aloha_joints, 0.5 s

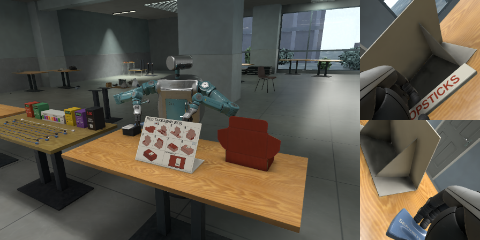R joints 67 59 -57 135 53 -79 49, 454 -195 918, -1 0 -100, 94 34 -1, 34, tips 15 21 124, 21 70 125, 4 70 125. L joints 53 53 -41 134 50 -87 41, 457 194 917, -1 0 -100, -94 34 1, 10, tips 16 -29 107, 18 -63 108, 6 -45 62. Torso joints 240. Base. Camera 1954 684 1451, -90 -33 -29, -33 94 -3
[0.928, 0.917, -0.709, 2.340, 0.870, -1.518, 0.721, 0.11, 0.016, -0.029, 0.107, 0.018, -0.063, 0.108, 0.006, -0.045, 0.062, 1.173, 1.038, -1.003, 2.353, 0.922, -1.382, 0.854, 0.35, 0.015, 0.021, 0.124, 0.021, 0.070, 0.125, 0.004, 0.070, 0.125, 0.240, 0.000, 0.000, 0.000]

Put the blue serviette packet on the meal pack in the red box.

[0.926, 0.921, -0.707, 2.340, 0.872, -1.514, 0.719, 0.00, 0.016, -0.031, 0.105, 0.019, -0.055, 0.104, 0.006, -0.045, 0.062, 1.175, 1.031, -1.004, 2.352, 0.919, -1.388, 0.857, 0.33, 0.015, 0.022, 0.124, 0.021, 0.069, 0.125, 0.004, 0.070, 0.125, 0.240, -0.006, 0.043, -0.015]
